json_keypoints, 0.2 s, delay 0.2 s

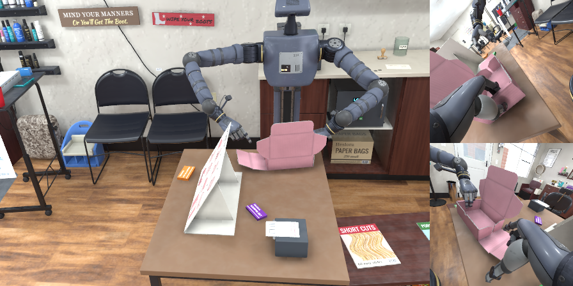R 521 -248 909, -14 43 -89, 78 61 17, 72, tips 15 -13 123, 15 105 124, 6 43 74, -10 40 66, -21 39 60. L 531 72 846, 0 -18 -98, -4 98 -18, 5, tips 16 -42 123, 23 -62 125, 6 -61 124, -10 -43 56, -22 -42 51. Base. Camera 2164 -157 1828, -86 -12 -49, -10 99 -6
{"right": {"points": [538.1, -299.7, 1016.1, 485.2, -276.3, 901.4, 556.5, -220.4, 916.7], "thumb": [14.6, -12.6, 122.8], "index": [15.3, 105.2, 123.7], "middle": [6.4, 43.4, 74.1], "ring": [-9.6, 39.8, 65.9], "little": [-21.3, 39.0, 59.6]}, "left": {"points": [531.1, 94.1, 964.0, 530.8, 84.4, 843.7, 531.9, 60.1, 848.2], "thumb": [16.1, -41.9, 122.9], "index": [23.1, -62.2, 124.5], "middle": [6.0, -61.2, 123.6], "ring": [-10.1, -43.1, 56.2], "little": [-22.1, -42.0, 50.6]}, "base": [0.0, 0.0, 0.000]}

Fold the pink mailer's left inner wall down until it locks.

{"right": {"points": [537.9, -299.7, 1015.7, 485.0, -276.4, 900.9, 556.6, -220.4, 916.3], "thumb": [14.8, -11.8, 123.3], "index": [15.4, 104.9, 123.8], "middle": [6.5, 43.4, 74.1], "little": [-20.7, 39.0, 59.3]}, "left": {"points": [530.7, 94.2, 965.4, 530.1, 81.8, 845.6, 531.0, 62.2, 849.3], "thumb": [17.4, -57.6, 116.4], "index": [22.0, -52.0, 121.7], "middle": [6.1, -54.6, 121.6], "ring": [-10.1, -43.0, 55.9], "little": [-21.7, -42.1, 50.7]}}
